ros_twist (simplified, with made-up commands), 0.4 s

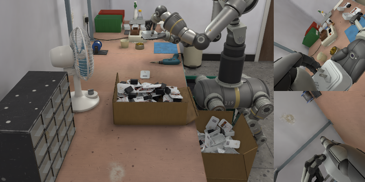R 602 -32 983, 52 20 83, 81 18 -55, 23, tips 47 87 62, 23 120 82, 3 126 89, -15 122 82, -33 103 71. L 611 -8 958, 23 -7 -97, -27 96 -13, 52, tips 12 -5 105, 20 -69 106, 5 -69 106, -8 -36 48, -18 -35 43. Camera 791 1845 1533, -4 -88 -48, -100 5 -1

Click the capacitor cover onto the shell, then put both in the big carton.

right_twist: {linear: {x: 0.000, y: 0.000, z: 0.000}, angular: {x: 0.00, y: 0.00, z: 0.00}}
right_gripper: {position: 0.023}
right_thumb: {thumb_x: 0.000, thumb_y: 0.000, thumb_z: 0.000}
right_index: {index_x: 0.000, index_y: 0.000, index_z: 0.000}
right_middle: {middle_x: 0.000, middle_y: 0.000, middle_z: 0.000}
right_ring: {ring_x: 0.000, ring_y: 0.000, ring_z: 0.000}
right_little: {little_x: 0.000, little_y: 0.000, little_z: 0.000}
left_twist: {linear: {x: 0.000, y: 0.000, z: -0.006}, angular: {x: 0.01, y: 0.02, z: -0.02}}
left_gripper: {position: 0.036}
left_thumb: {thumb_x: 0.000, thumb_y: 0.000, thumb_z: 0.000}
left_index: {index_x: 0.000, index_y: 0.000, index_z: 0.000}
left_middle: {middle_x: 0.000, middle_y: 0.000, middle_z: 0.000}
left_ring: {ring_x: 0.000, ring_y: 0.000, ring_z: 0.000}
left_little: {little_x: 0.000, little_y: 0.000, little_z: 0.000}
